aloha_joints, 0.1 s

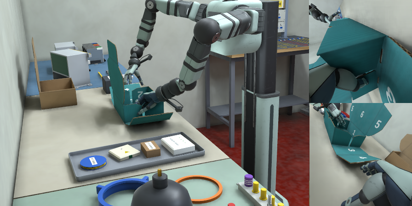R joints 114 39 -20 92 -50 -18 -55, 434 -332 41, -16 31 -94, 83 56 5, 81, tips 12 -10 103, 17 88 104, 3 90 105, -10 90 102. L joints 94 33 26 107 -36 28 -151, 530 109 41, 79 5 -61, -10 99 -5, 0, tips 13 -33 104, 18 -43 104, 4 -43 106, -11 -44 103. Torso joints 774. Base. Camera 871 1570 537, -26 -92 -29, -96 29 -5
[1.649, 0.570, 0.453, 1.859, -0.629, 0.493, -2.631, 0.00, 0.013, -0.033, 0.104, 0.018, -0.043, 0.104, 0.004, -0.043, 0.106, -0.011, -0.044, 0.103, 1.988, 0.678, -0.349, 1.611, -0.878, -0.307, -0.963, 1.00, 0.012, -0.010, 0.103, 0.017, 0.088, 0.104, 0.003, 0.090, 0.105, -0.010, 0.090, 0.102, 0.774, 0.000, 0.000, 0.000]

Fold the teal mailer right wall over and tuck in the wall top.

[1.598, 0.569, 0.446, 1.837, -0.701, 0.497, -2.704, 0.00, 0.015, -0.053, 0.095, 0.017, -0.035, 0.101, 0.004, -0.036, 0.102, -0.010, -0.039, 0.101, 2.009, 0.666, -0.338, 1.679, -0.924, -0.261, -1.055, 1.00, 0.012, -0.010, 0.103, 0.018, 0.089, 0.104, 0.003, 0.090, 0.104, -0.010, 0.091, 0.102, 0.773, 0.000, 0.000, 0.000]
